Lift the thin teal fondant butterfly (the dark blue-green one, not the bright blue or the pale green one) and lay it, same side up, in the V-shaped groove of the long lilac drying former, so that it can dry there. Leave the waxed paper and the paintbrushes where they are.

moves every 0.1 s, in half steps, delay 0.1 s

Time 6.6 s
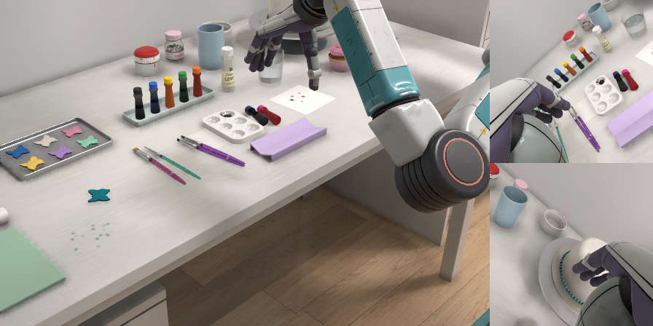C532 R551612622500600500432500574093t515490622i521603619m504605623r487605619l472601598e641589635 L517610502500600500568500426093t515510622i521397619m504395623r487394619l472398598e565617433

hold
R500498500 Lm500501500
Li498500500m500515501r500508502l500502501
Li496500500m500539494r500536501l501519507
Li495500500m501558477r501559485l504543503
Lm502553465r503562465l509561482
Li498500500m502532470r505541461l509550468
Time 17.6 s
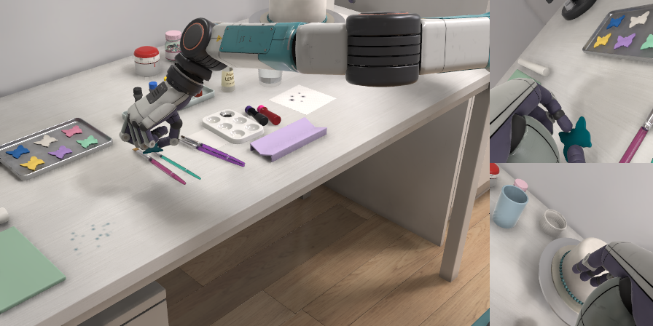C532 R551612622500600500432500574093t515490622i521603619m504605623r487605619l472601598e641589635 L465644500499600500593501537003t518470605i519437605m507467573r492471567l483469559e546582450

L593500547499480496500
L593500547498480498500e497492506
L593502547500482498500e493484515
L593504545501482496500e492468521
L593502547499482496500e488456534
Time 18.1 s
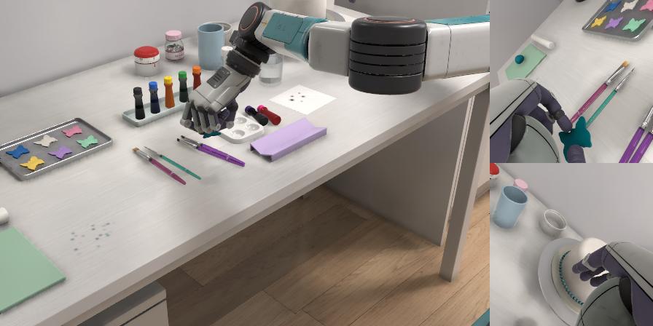C532 R551612622500600500432500574093t515490622i521603619m504605623r487605619l472601598e641589635 L490644513499600501585500553003t518470605i519437605m507467573r492471566l483469559e545578452

L593500547498482498500e484456546
L593502547500482498500e485452552
L591504547501482496500e483456558
L586508544499482496500
L574514538499484496500
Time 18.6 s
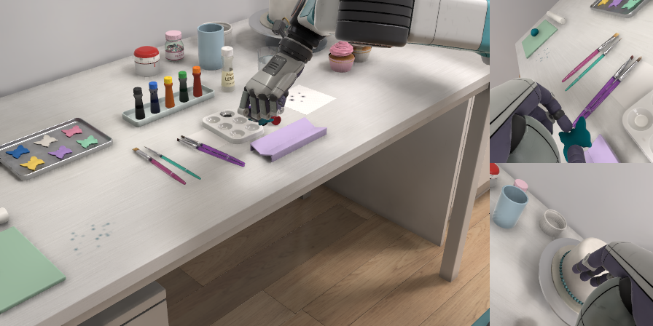C532 R551612622500600500432500574093t515490622i521603619m504605623r487605619l472601598e641589635 L514645526499600500575501566003t518470605i519437605m507467573r492471566l483469559e541566467

L554524528501488496500
L532530516
L515522507500498498500
hold
hold
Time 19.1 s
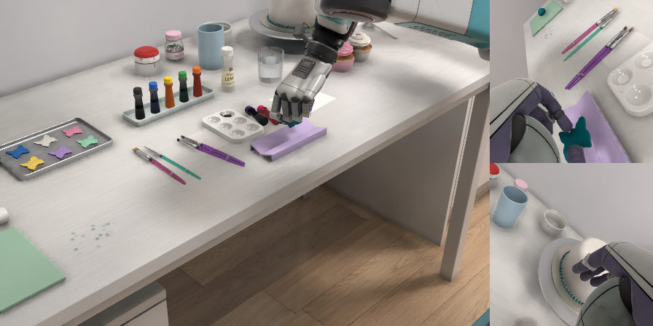C532 R551612622500600500432500574093t515490622i521603619m504605623r487605619l472601598e641589635 L522650530500600500571500570003t518470605i519437605m507467573r492471566l483469559e539564475

L500500500
L500502500
L500514500
L500526502500498500500
L498532502
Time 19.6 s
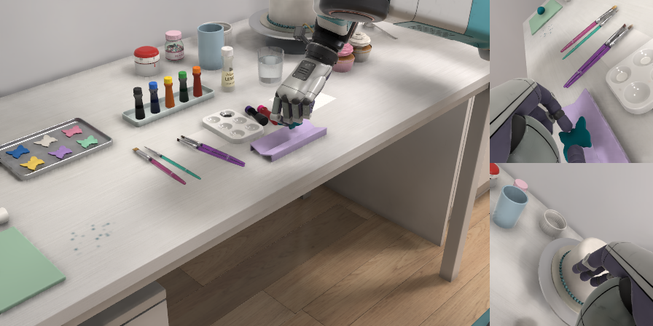C532 R551612622500600500432500574093t515490622i521603619m504605623r487605619l472601598e641589635 L522653530501600500571499571003t518470605i519437605m507467573r492471566l483469559e538565477

L498528500
L500522500
L502516500
hold
hold
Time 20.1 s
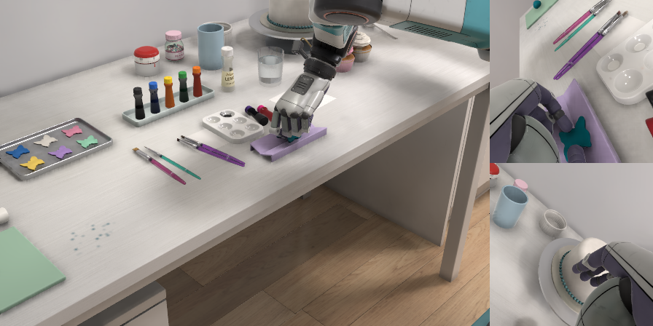C532 R551612622500600500432500574093t515490622i521603619m504605623r487605619l472601598e641589635 L522658530500600500570500571003t518470605i519437605m507467573r492471566l483469559e537567480

hold
Lt500499499i500502499r500500499l501500500
Lt500499500i500501500r500500499l501500500
L500500500t500501500i500499500r499500500l500500501
L500496500r499500500l500500501
L500488498t500502500i500498501r499500500l500500501
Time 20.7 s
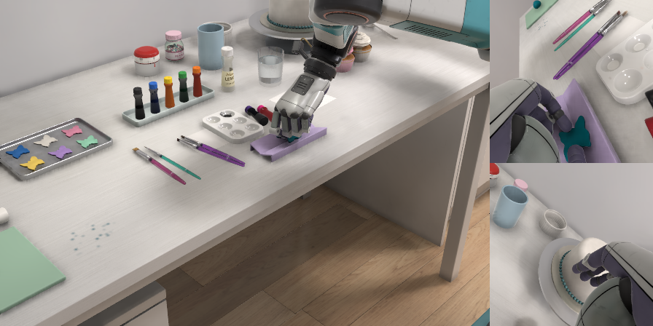C532 R551612622500600500432500574093t515490622i521603619m504605623r487605619l472601598e641589635 L522658530501600500570500571004t518471605i519436605m507467573r491471567l482469559e537567480

L502476498t500503500i500497501m500500503r500500502l500500502
L502460500t500506501i499493501m500498508r500499503
L500444500t499508501i498491500m500498510l501500506
L500430500i498492500m500497509r500499503l501499505
L500422500m500498507r500499503
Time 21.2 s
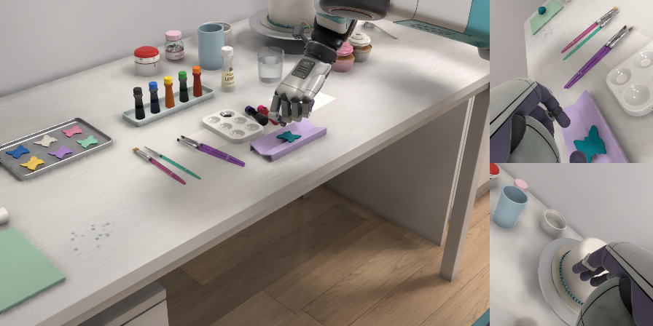C532 R551612622500600500432500574093t515490622i521603619m504605623r487605619l472601598e641589635 L522644530501600500570499571018t517479606i517426605m507465583r491470572l482469564e540563474

L500428500r500499503
L500440498r500499503l500499502e511488482
L500464498r500499503l500499502e506496489
L500488500l500499502
Lr500500502l500499502
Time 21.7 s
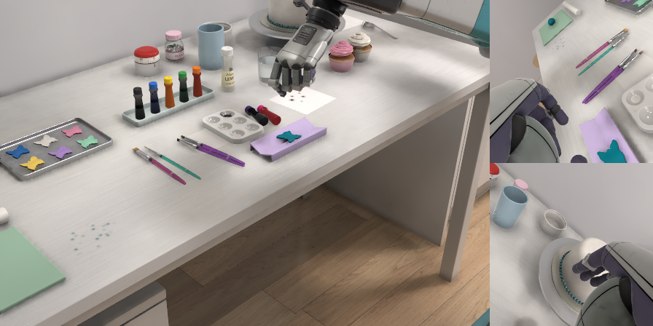C532 R551612622500600500432500574093t515490622i521603619m504605623r487605619l472601598e641589635 L522633530501600500570499571020t517480606i517425605m507464586r491468576l482468567e542559470

Lr500500502l500500504
Ll500500504
Ll500500502
Ll500500501
hold
